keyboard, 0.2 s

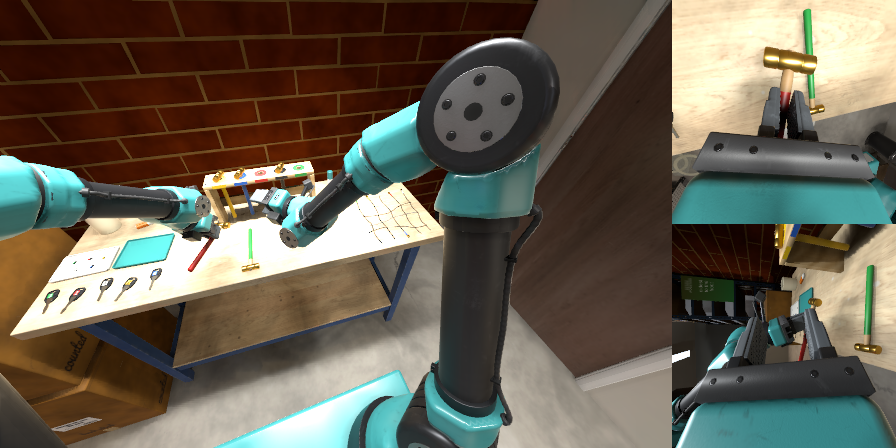R -206 392 502, -86 17 48, 31 92 23, 48. L -383 497 486, 13 90 42, 99 -12 -4, 13. Camera 626, 0 69 73, 100 0 0

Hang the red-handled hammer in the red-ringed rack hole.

L> d22 r16 s7 i4 e6 l3 x12
